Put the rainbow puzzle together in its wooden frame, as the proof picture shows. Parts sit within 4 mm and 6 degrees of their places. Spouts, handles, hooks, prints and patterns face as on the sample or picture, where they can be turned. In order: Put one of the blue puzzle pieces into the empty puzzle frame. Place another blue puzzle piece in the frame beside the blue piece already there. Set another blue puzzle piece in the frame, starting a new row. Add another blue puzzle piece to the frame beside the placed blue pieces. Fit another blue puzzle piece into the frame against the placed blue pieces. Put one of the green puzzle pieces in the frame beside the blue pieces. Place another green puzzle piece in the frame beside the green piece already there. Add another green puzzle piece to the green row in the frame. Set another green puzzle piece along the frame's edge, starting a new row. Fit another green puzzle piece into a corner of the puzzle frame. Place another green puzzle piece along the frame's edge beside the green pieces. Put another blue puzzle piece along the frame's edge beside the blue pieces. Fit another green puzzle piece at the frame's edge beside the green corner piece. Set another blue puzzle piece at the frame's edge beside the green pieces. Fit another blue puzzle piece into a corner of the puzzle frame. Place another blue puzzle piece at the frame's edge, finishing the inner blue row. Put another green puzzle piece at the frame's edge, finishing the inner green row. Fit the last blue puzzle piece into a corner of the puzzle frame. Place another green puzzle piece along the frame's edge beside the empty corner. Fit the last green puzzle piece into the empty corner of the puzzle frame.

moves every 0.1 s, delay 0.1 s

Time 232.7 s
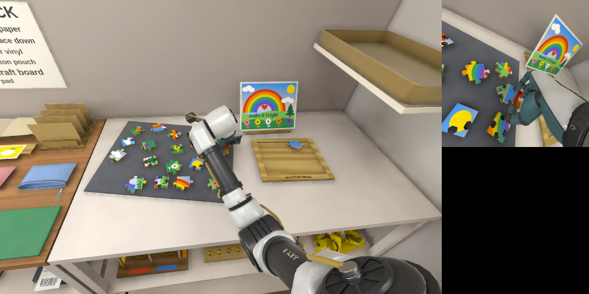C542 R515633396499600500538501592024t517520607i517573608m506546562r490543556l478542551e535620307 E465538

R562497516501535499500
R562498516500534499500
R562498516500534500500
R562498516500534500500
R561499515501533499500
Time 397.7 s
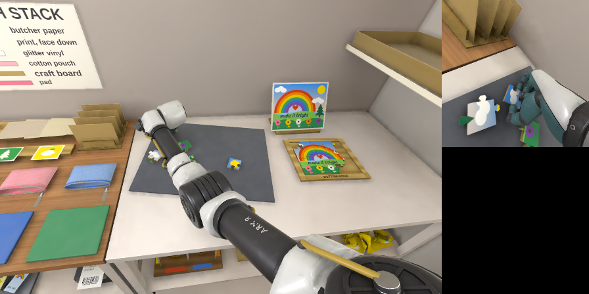C542 R455642410500600500453500588023t516520607i517573608m506544573r490540565l479539559e500596317 E465538

Rt501513496i502487495m500500497r500500497l500500498
Rm500500497r500500497l500500498
Rm500500497r500500497l501500498
Rm500500497r500500497l501501498
R500498498
R500495498m500500497r500501497l500500498
R500490498m500500497l500500498
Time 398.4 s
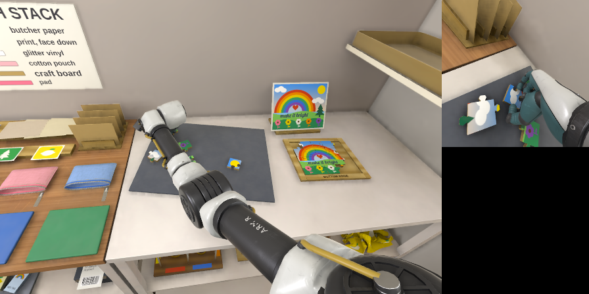C542 R455642410500600500453500588023t516520607i517573608m507544567r490540560l479540554e500596317 E465538

R505481498501502500500
R513475499501506500500
R531476499500513500500m500501498r499501499l500501499
R547482500500520500500
R561490500500526500500
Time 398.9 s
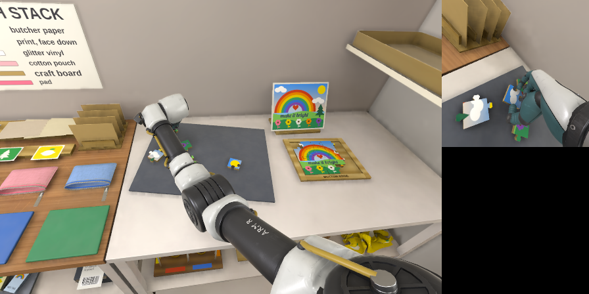C542 R460635410500600500460499592023t516520607i517573608m507544564r490541557l479540552e503599316 E465538

R565495500500528500500r500501499l500501499
R567497500499529500500
R567498500499530499500
R567498500500530499500
R567498500500530499500
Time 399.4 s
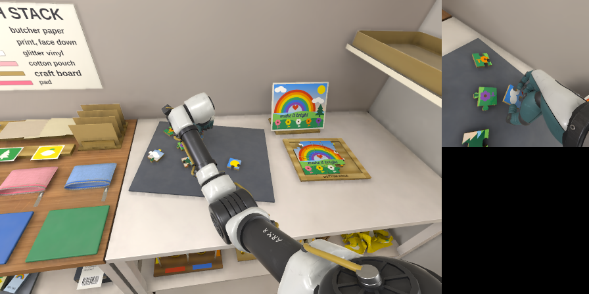C542 R494633411500600500511500599024t516520607i517573608m507545562r490542556l478542551e520610315 E465538

R568498499500530500500
R567498499500529500500
R567498499500529499500
R567498500499529499500
R566498500499529499500
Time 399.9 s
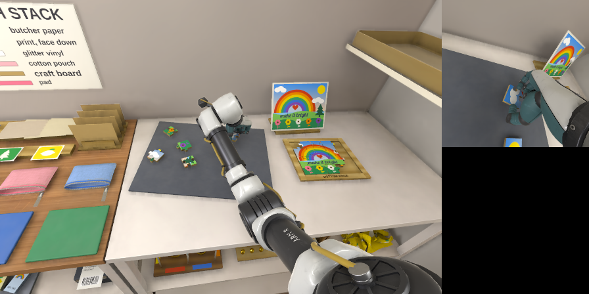C542 R524633412499600501554500584024t516520607i517573608m507545562r490542556l478542551e534611317 E465538

R566498500500529500500
R567498499500530500500
R566498499500529499500
R564498499500528499500
R561500499500527499500
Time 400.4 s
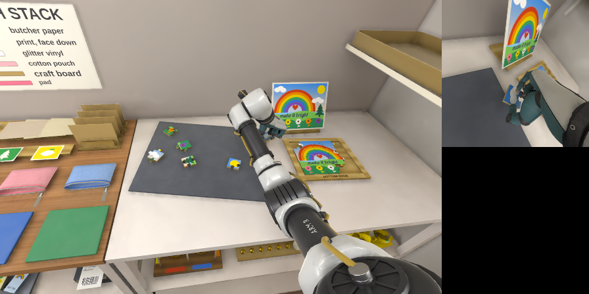C542 R557633412499600500588500548024t516520607i517573608m507545562r490542556l478542551e548604322 E465538

R556503499500525500500
R547507499500521500500
R533511499500515499500
R520512498500509499500
R508508498
